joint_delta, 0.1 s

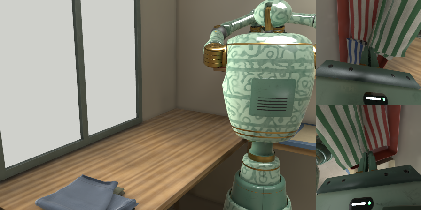R joints 125 27 -96 91 138 -117 35, 520 -138 498, 26 -11 -96, 87 -40 28, 5. L joints 111 1 -78 57 127 -117 -18, 577 -22 499, 25 -11 -96, -87 40 -28, 3. Torso joints 356. Base. Camera -1582 272 685, 96 14 -25, 15 -99 -1

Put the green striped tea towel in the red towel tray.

R482505502499467510489499 L485490504482463524475497 B500500500
